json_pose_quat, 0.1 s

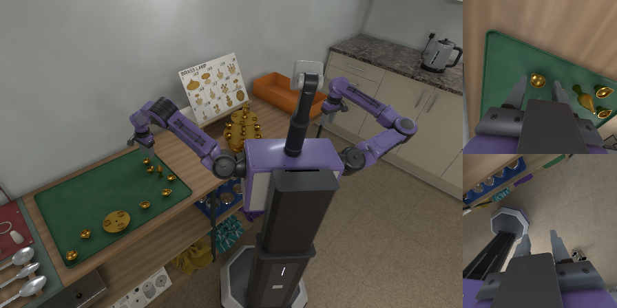R 456 -308 1029, 0 0 -100, 42 -91 0, 42. L 406 621 875, 0 -2 -100, -65 -76 1, 53. Base. Camera -675 296 1832, 74 -8 -67, -7 -100 4
{"right": {"position": [0.456, -0.308, 1.029], "rotation": [0.001, -0.976, -0.216, 0.002], "gripper": 0.042}, "left": {"position": [0.406, 0.621, 0.875], "rotation": [0.007, 0.938, -0.345, 0.002], "gripper": 0.053}, "base": [0.000, 0.000, 0.000]}

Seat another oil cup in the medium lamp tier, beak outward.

{"right": {"position": [0.456, -0.309, 1.029]}, "left": {"position": [0.396, 0.632, 0.866], "rotation": [0.004, 0.943, -0.334, -0.003]}}
